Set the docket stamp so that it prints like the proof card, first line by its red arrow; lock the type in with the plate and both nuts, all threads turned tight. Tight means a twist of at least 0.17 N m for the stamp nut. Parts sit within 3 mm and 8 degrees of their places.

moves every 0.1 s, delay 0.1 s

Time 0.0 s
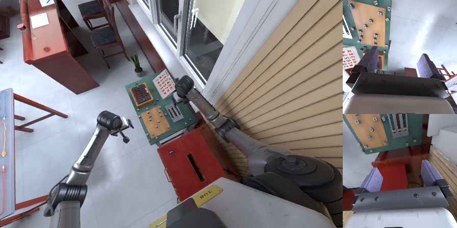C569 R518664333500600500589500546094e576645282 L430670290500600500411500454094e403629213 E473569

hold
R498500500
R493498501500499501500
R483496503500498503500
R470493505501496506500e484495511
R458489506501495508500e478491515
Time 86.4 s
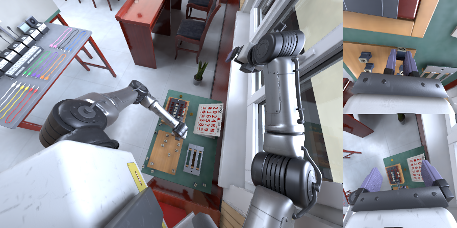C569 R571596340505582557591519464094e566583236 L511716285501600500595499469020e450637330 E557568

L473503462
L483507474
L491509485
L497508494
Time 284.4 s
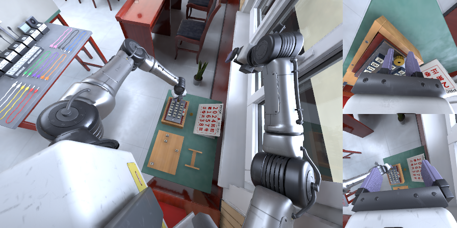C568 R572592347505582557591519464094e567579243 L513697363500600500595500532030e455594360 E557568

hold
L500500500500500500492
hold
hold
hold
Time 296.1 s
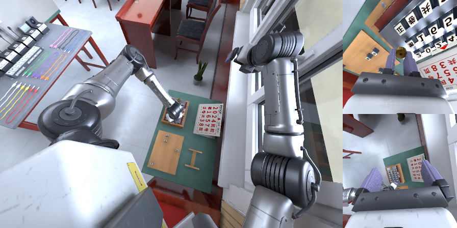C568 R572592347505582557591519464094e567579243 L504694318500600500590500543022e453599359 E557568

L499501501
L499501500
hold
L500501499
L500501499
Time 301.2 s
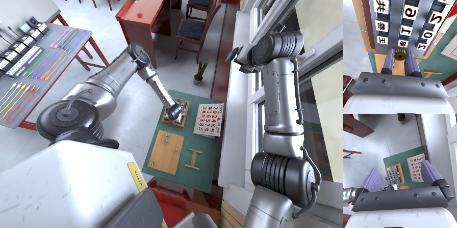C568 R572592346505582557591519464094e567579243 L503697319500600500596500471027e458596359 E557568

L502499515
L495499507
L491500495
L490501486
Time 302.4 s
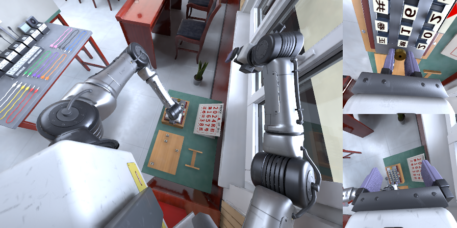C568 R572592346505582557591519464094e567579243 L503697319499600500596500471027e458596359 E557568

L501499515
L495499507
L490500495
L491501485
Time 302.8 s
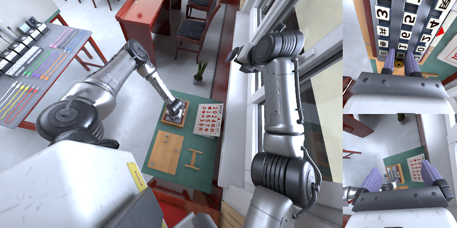C568 R572591347505582557591519464094e567579243 L504696325500600500596500471027e457593360 E557568

L490501479
L491501479
L498501485
L505501493
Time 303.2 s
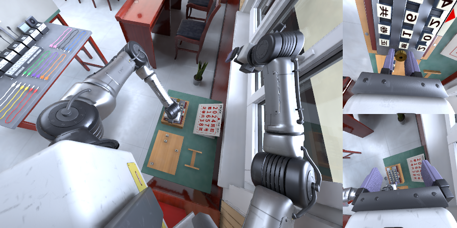C568 R572591347505582557591519464094e566579243 L502696318501600500596499471027e456595360 E557568

L509500505
L510500515
L509500521
L509499521
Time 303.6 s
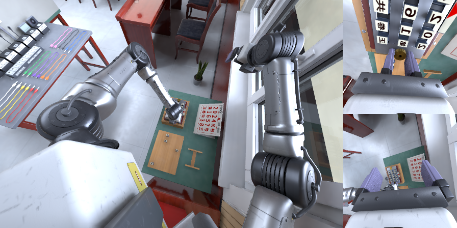C568 R572592346505582557591519464094e567579243 L503697319499600500596501471027e458595359 E557568

L502499515
L495499507
L490500495
L490500485
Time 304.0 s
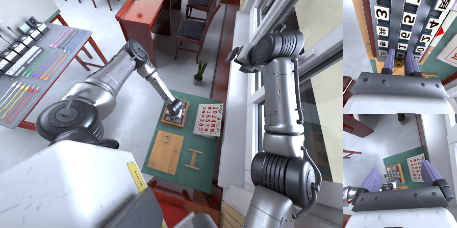C568 R572591347505582557591519464094e567579243 L504696325500600500596500471026e456594360 E557568

L490501479
L491501479
L498501485
L505501492
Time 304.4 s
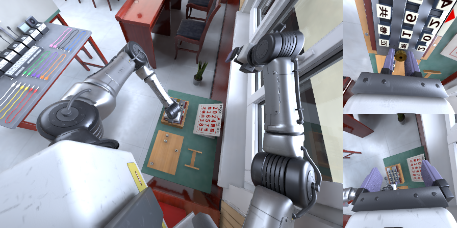C568 R572591347505582557591519464094e566579243 L502696319501600500596499471027e456596360 E557568

L509500504e509496500
L510499515
L510499521
L509499521
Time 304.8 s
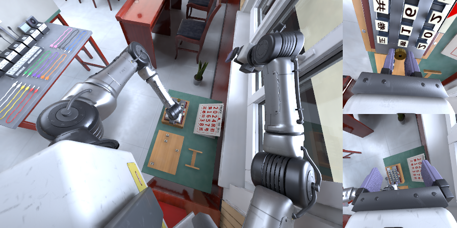C568 R572592347505582557591519464094e567579243 L503697319499600500596500471027e459595359 E557568

L502499515
L495499508
L490500495
L490501485
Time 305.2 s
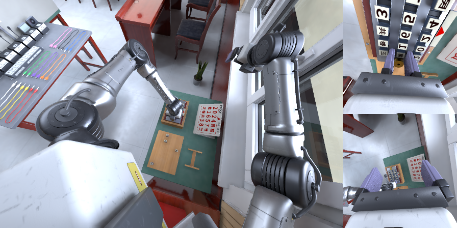C568 R572591347505582557591519464094e567579243 L504696325500600500596500471027e457593360 E557568

L491501479
L490501479
L492501486
hold
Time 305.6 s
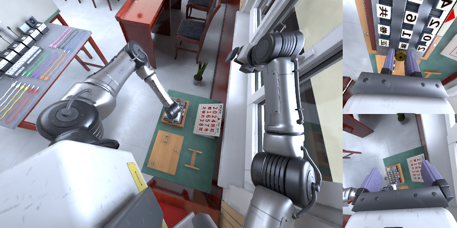C568 R572591347505582557591519464094e566579243 L502696318501600500596499471027e456595360 E557568

hold
hold
L502501498
L507501498
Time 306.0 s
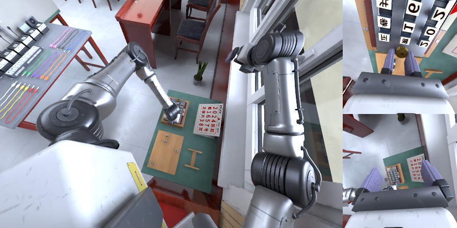C568 R572591347505582557591519464094e566579243 L501696317501600500596499471027e456596359 E557568

L509501505
L510500515
L510499521
L508499521
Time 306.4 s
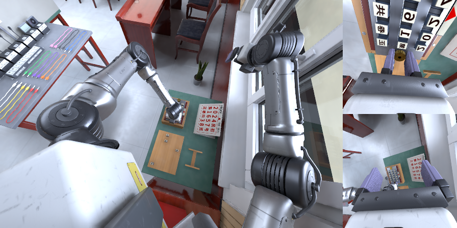C568 R572592346505582557591519464094e567579243 L504697320499600500596500471027e458596359 E557568

L502499515
L495499508
L491500496
L490500485
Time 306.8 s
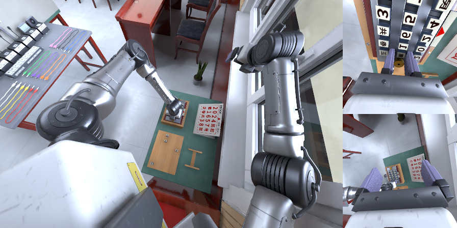C568 R572591346505582557591519464094e567579243 L504696325500600500596500471027e456594360 E557568

L490501479
L491501479
L498501485
L504501492
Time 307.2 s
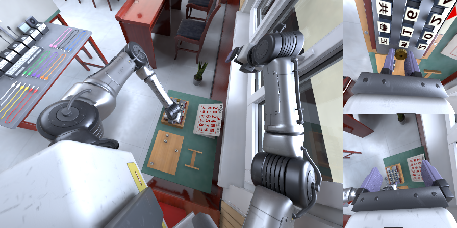C568 R572591347505582557591519464094e567579243 L501696318501600500596499471027e456596360 E557568

L509500504e509496500
L510499515
L509499521
L509499521
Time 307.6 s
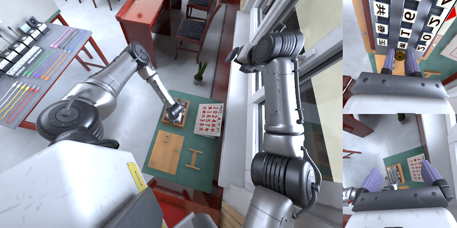C568 R572592347505582557591519464094e567579243 L504697320500600500596500471027e459595359 E557568

L502499515
L495499507
L490500495
L490501485
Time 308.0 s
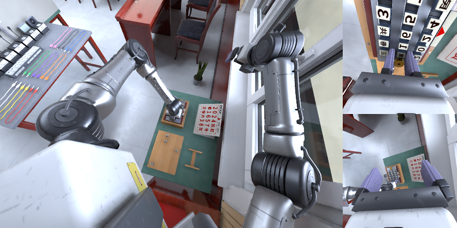C568 R572591347505582557591519464094e567579243 L504696325500600500596500471027e457593360 E557568

L490501479
L491501479
L497501485
L505501492
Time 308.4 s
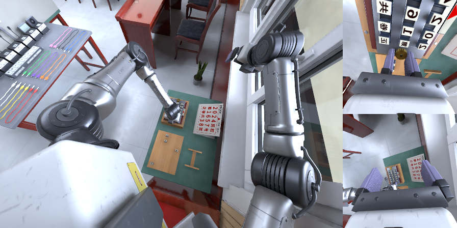C568 R572591347505582557591519464094e567579243 L501696318501600500596499471027e456595360 E557568

L509500504
L510500514
L510500521
L508499522
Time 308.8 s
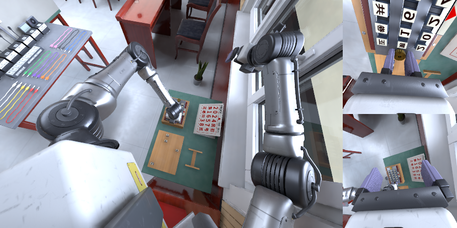C568 R572592346505582557591519464094e567579243 L504697320499600500596501471027e459596359 E557568

L502499517
L495499509
L491500495
L490501485
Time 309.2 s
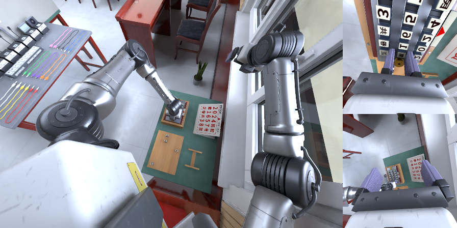C568 R572591347505582557591519464094e567579243 L504696325500600500596500471027e456594360 E557568

L490501479
L491501478
L497501482
L504501490
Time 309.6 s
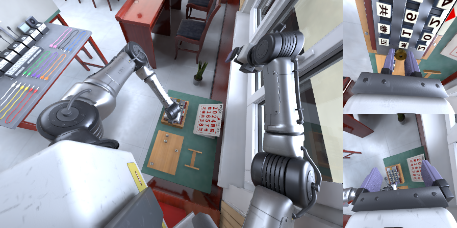C568 R572591347505582557591519464094e566579243 L502696318501600500596499471027e456596360 E557568

L509500503e509496500
L510500515
L510500521
L509499522
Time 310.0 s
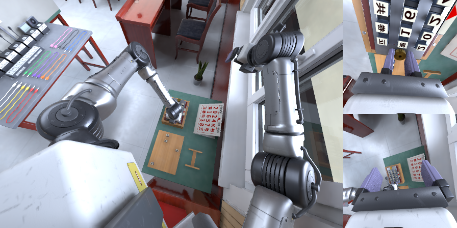C568 R572592346505582557591519464094e567579243 L504697320499600500596500471027e459595359 E557568

L502499516
L495499509
L491500496
L491500486
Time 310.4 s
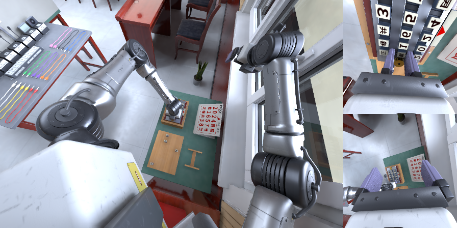C568 R572591346505582557591519464094e567579243 L504697325500600500596499471027e457594360 E557568

L490501479
L490501477499500501503
L494502485
L499501493500499501500
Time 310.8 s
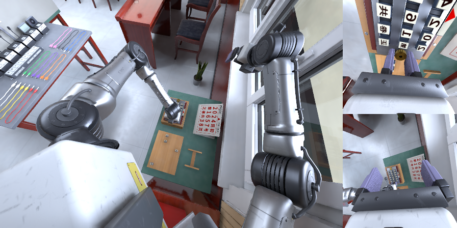C568 R572591347505582557591519464094e566579243 L502696318501600500596499472027e456595360 E557568

L502501499500494501500
L503501501500487500500
L503500501500482500500
L503500501500481500500
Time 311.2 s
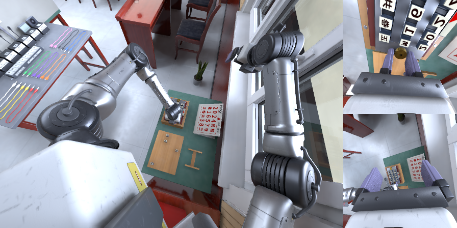C568 R572592347505582557591519464094e567579243 L502697318500600500599500484030e457597359 E557568

L502500500500481500500
L502500500500481500500
L502499500500481500500
L502500501500481500500e498503499
